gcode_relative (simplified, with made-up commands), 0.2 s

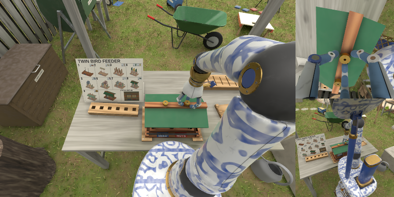R 395 -49 1034, 0 0 -100, -95 30 0, 37, tips 0 -26 147, 23 13 147, -23 13 146. Base. Head 0 54. Camera 13 151 1594, 59 0 -81, 0 -100 0

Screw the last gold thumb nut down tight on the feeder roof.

G91 G1 X0.0 Y-0.1 Z-0.4 A0.0 B0.0 C-0.3 S27.8
M100 (thumb) 0.0 6.1 0.0
M100 (index) -5.5 -3.1 0.0
M100 (middle) 3.7 -2.9 0.0
